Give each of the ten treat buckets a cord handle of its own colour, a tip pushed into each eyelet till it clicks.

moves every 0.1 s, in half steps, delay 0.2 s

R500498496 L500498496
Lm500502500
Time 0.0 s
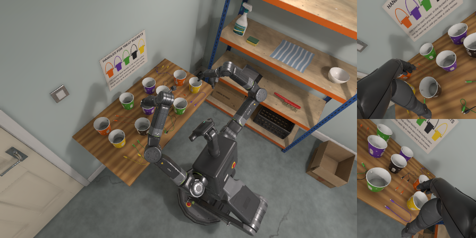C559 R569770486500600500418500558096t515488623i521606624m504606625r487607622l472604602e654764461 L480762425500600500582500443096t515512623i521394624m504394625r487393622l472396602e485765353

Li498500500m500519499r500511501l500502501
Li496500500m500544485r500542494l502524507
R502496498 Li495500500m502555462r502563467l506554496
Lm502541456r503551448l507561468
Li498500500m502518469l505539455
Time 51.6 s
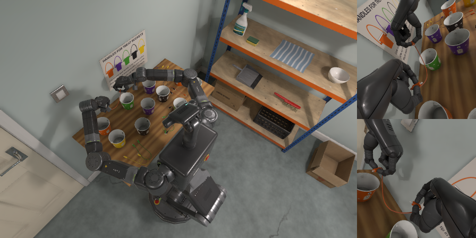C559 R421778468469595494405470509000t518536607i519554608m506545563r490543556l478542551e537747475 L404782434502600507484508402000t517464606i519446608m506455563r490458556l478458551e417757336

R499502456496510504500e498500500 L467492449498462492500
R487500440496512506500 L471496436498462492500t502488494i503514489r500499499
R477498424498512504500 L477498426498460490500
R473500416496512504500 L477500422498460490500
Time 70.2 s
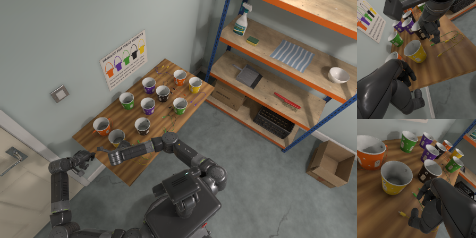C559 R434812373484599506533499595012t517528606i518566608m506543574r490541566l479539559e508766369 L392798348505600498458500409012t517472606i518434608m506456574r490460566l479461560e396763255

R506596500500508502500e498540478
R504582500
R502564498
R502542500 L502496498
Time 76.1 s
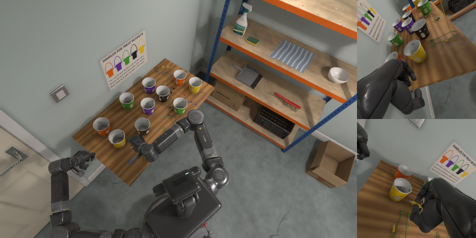C559 R454782370478596516440473575000t518536606i519554608m507545563r490543556l478541551e542740392 L392798348505600498458500409012t517472606i518434608m506456574r490460566l479461560e396763255

R514448498508476498500
R512452500506478498500
R510456500504482500500
R508462500504486500500
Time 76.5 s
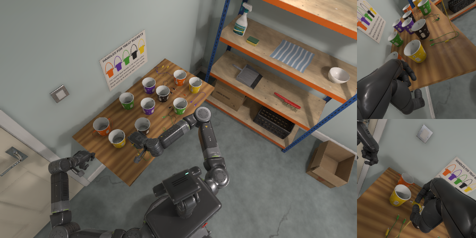C559 R456772370475595517427470561000t518536606i519554608m507545563r490543556l478541551e550734394 L392798348505600498458500409012t517472606i518434608m506456574r490460566l479461560e396763255

R506466498502490500500
R504470500
R504472500500498500500
R504476500
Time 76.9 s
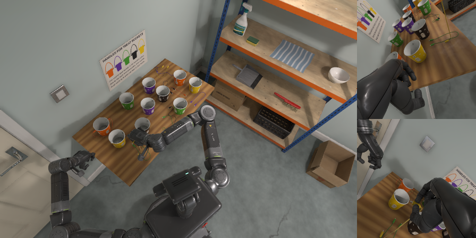C559 R457764370474595517421469553000t518536606i519554608m507545563r490543556l478541551e555731394 L392798348505600498458500409012t517472606i518434608m506456574r490460566l479461560e396763255

R504478500
R502476500e500482496
R502476500
R502476498
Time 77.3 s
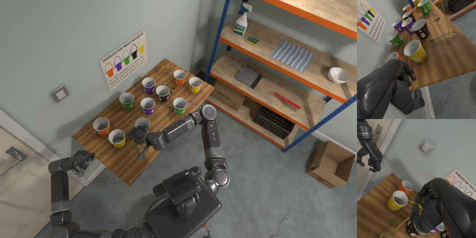C559 R457760370474595517420469552000t518536606i519554608m507545563r490543556l478541551e555729394 L392798348505600498458500409012t517472606i518434608m506456574r490460566l479461560e396763255

R504478498
R504480500
R504484500
R502488500
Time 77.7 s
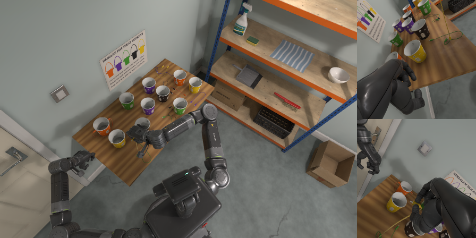C559 R457755369474595517420469552000t518536606i519554608m507545563r490543556l478541551e555725393 L392798348505600498458500409012t517472606i518434608m506456574r490460566l479461560e396763255

R502492500
hold
hold
hold
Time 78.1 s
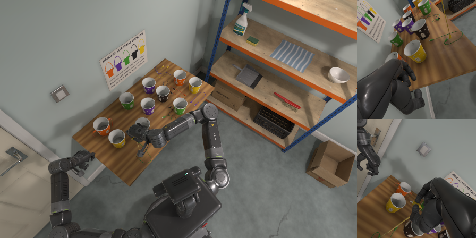C559 R457753370474595516420469552000t518536606i519554608m507545563r490543556l478541551e555725393 L392798348505600498458500409012t517472606i518434608m506456574r490460566l479461560e396763255

hold
hold
hold
hold
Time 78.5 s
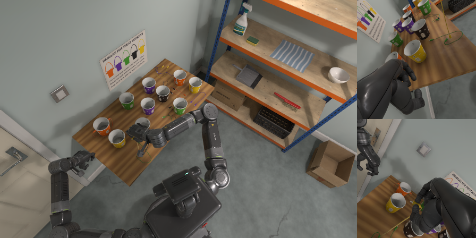C559 R457753370474595516420469552000t518536606i519554608m507545563r490543556l478541551e555725393 L392798348505600498458500409012t517472606i518434608m506456574r490460566l479461560e396763255

hold
hold
hold
hold
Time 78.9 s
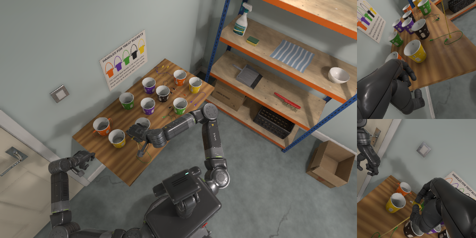C559 R457753370474595516420469552000t518536606i519554608m506545563r490543556l478541551e555725393 L392798348505600498458500409012t517472606i518434608m506456574r490460566l479461560e396763255

Rt500513493i503486490
hold
hold
hold
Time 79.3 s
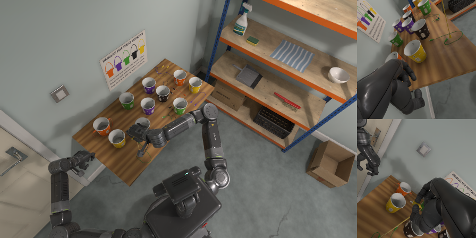C559 R457753370474595516420469552000t518536606i519554608m506545563r490543556l478541551e555725393 L392798348505600498458500409012t517472606i518434608m506456574r490460566l479461560e396763255

R502498498
R500498494
R498498488
R494496478
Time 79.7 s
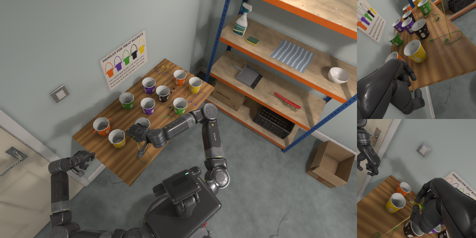C559 R457753370474595516420469552000t517536606i519554608m506545563r490543556l478541551e555725393 L392798348505600498458500409012t517472606i518434608m506456574r490460566l479461560e396763255

R489496468
R485498458
R481500452
R481502452e454484485
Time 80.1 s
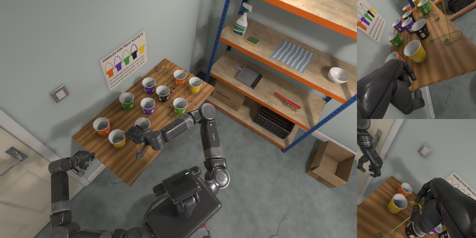C559 R455753366474595516420469552000t517536606i519554608m506545563r490543556l478541551e552724392 L392798348505600498458500409012t517472606i518434608m506456574r490460566l479461560e396763255

R483504458
R489510468
R494514478
R498520488
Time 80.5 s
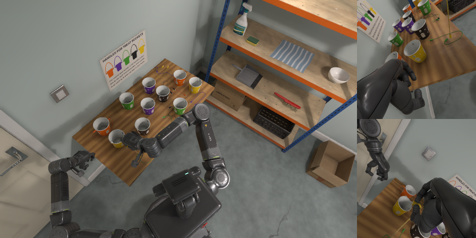C559 R451754357474595517420469552000t517536606i519554608m506545563r490543556l478541551e543721389 L392798347505600498458500409012t517472606i518434608m506456574r490460566l479461560e396763255

R502522494t502512494
R504522498
R504520498
R502518498
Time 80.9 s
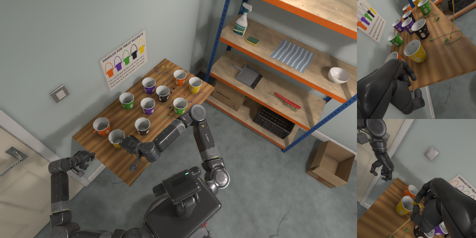C559 R450758354474595516420469552000t517536606i519554608m506545563r490543556l478541551e539723389 L392798348505600498458500409012t517472606i518434608m506456574r490460566l479461560e396763255

R502514500
R500508502
R498504502
R494502504
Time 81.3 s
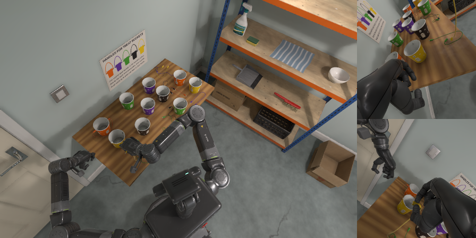C559 R450761354474595516420469552000t517536606i519554608m506545563r490543556l478541551e539725389 L392798348505600498458500409012t517472606i518434608m506456574r490460566l479461560e396763255

R488500506
R480500510
R472502514
R466504517
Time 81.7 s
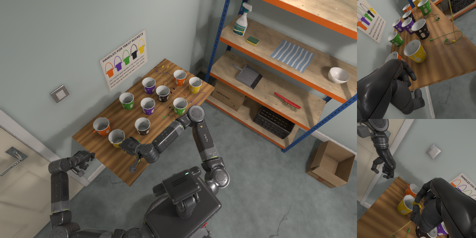C559 R448762355474595517420469552000t517536606i519554608m506545563r490543556l478541551e537726389 L392798348505600498458500409012t517472606i518434608m506456574r490460566l479461560e396763255

R464504517e484500494
R464502517
R464502519
R462502519
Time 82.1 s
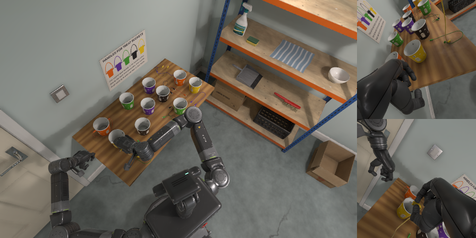C559 R440764358475595516420470552000t517536606i519554608m506545563r490543556l478541551e534727388 L392798348505600498458500409012t517472606i518434608m506456574r490460566l479461560e396763255

R462504519
R460504521
R460506519
R460508521
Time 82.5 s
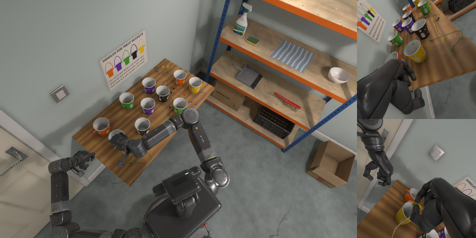C559 R432765362475595516420470552000t517536606i519554608m506545563r490543556l478541551e530729386 L392798348505600498458500409012t517472606i518434608m506456574r490460566l479461560e396763255

R458510519
R458514521
R456520521e472514486
R456526523e470516485
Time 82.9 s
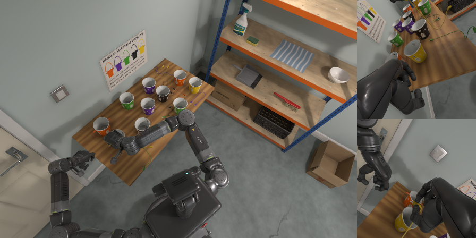C559 R424766366475595516420470552000t517536606i519554608m506545563r490543556l478541551e526731385 L392798348505600498458500409012t517472606i518434608m506456574r490460566l479461560e396763255

R454530523e472518484
R454534523
R456536523
R462534525
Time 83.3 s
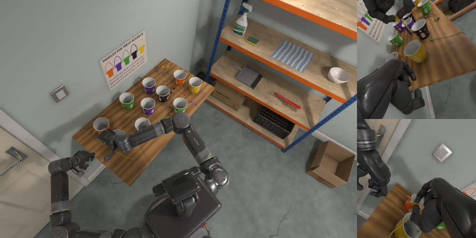C559 R415772370475595516420470552000t517536606i519554608m506545563r490543556l478541551e520734382 L392797348505600498458500409012t517472606i518434608m506456574r490460566l479461560e396763255

R472534526
R491530530500502500500
R507526532498502498500
R527522538498504498500
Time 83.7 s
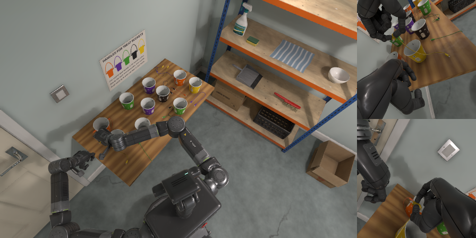C559 R407779375475595516420470552000t517536606i519554608m506545563r490543556l478541551e515739379 L392798347505600498458500409012t517472606i518434608m506456574r490460566l479461560e396763255

R541522541498504496500e530506521 L504496500
R551520543496504496500e542500527 L510498502
R555516545496504496500 L520498506
R557518543496504496500 L538498509
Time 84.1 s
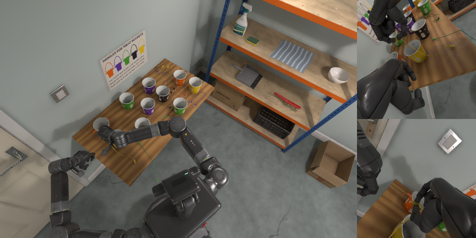C559 R410785382477596516421472554000t517536606i519554608m506545563r490543556l478541551e519742381 L392798348505600498458500409012t517472606i518434608m506456574r490460566l479461560e396763255

R557518543496504494500 L554498515
R557518545496504494500 L576500523
R557518545496504494500 L590502528
R555518543496504494500 L605506532
